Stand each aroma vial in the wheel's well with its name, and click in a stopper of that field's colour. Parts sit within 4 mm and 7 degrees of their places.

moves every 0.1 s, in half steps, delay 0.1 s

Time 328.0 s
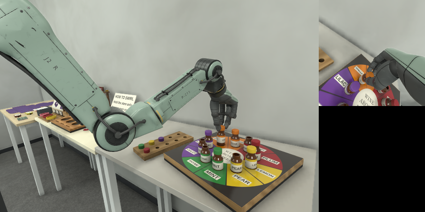C514 R558567419500600500572500569016t520535648i530570650m508571650r486552567e467539358

R498516499t500499500i500501500m501500500
R498508499m500501500
R500504500i500501500m500501500
Rt500500499i500501500m500501500
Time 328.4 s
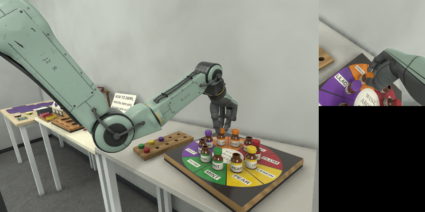C514 R558570419500600500572500569020t520533649i531572650m508572650r486552567e467539357

Rt500498500i500503500m500503500
R500502500t500494500i500509500m500510500r500499504
R500490500t499491501i500513500m500513500r500499506
R497472500t499491500i500512500m500512500r500499506
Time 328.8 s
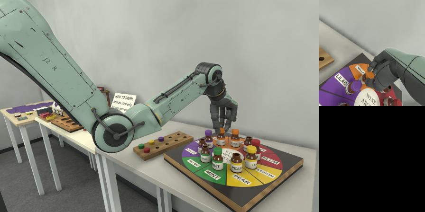C514 R558570419500600500572500569031t520529648i531578650m508579650r487551570e467539357

R481456507500498500500t500494500i500509500m500508500r500499506
R460450516500494500500t500498500r500499506
R434474527500490500500i500502500r500498505
R415504534502488501500t500501500r500499503
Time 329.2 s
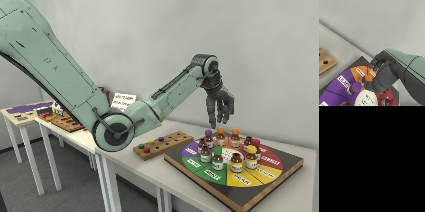C514 R553562420500600500570500571048t519522649i531589650m508589650r487550577e466539358

R405520539500488503500
R405520539499488502500
R405520539500486500500
R405522539502486501500
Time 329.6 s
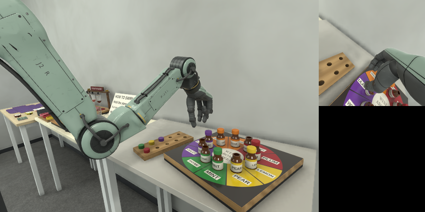C514 R534564428500600500564500577048t519522649i531590650m508590650r487548580e455544357

R406522538500488503500
R406520538500488503500
R406520538502486501500
R409524538500486500500
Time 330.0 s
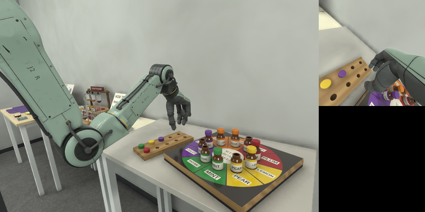C514 R512568437500600500556500583048t519522649i531590650m508590650r487549580e444547355

R426538531500490500500
R446550522502492501500
R471544512
R492528503
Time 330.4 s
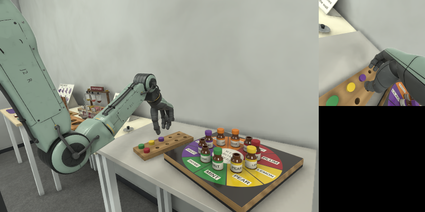C514 R496577444501600500549500587048t519523649i531590650m508590650r487549580e436549351

R500516500
R501508498
hold
R500502500
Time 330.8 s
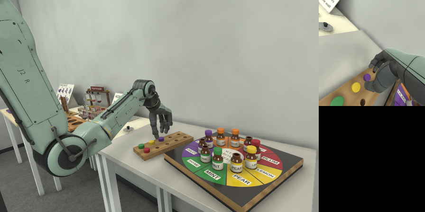C514 R495581444500600500548500587048t519523649i531590650m508590650r487549580e435550350

hold
hold
hold
R498510499t500504500i500496500m500496500
R498520499t500505500i500494500m500495500
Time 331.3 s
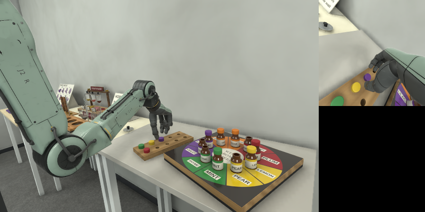C514 R495581445500600500548500587048t519523649i531590650m508590650r487549580e435550350

R498524499t500505500i500494500m500495500
R500522500t500504500i500494500m501495500
R500514500t500504500i500494500m501495500
Rt500504500i500494500m500495500
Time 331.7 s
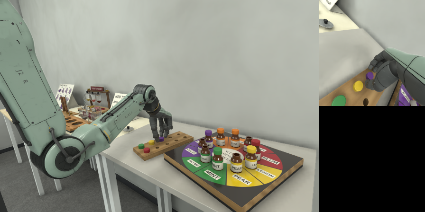C514 R494586444500600500548500587036t519528649i531582650m508584650r487549580e434550349

Rt500504500i500494500m500495500
Rt500505500i500494500m500495500
Rt500505500i500494500m500495500
Rt500505500i500494500m500495500
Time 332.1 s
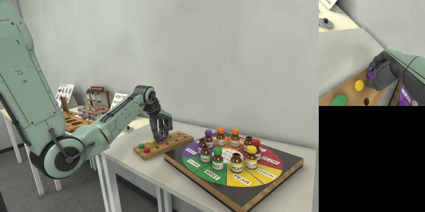C514 R494586444500600500548500587025t520532649i531574650m508577650r487549580e434550349

Rt500506500i500494500m500498500
Rt500508498i499496498m500497498
Rt502521494i498491496m499491496r500500497
Rt503531488i497486493m499486493r500500496
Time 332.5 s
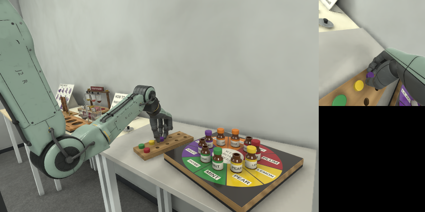C514 R494586444500600500548500587019t519534649i531570651m508574650r487549580e434550349

R501502498t503528490i498486495m499487494
Rt503523492i498489496m499489495r500500497
Rt503524492i497488496m499488495r500500497
Rt503522493i497488496r500500497
